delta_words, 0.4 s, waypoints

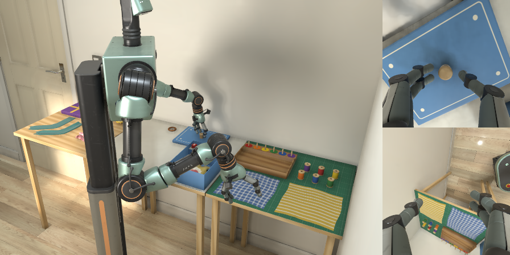R 192 789 1042, 42 91 4, -88 40 26, 92, tips 0 -55 146, 12 54 147, -12 54 147. L 62 969 1893, 15 98 9, 53 0 -85, 47, tips 0 33 145, 12 -32 146, -12 -31 146. Base. Camera 1819, 0 44 90, 100 0 0

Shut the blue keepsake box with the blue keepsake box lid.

R right 0 open 1t500500500i500500500m500500500 L right 2 down 13 tipaway 0 open 1t500500500i500500500m500499500 B500500500
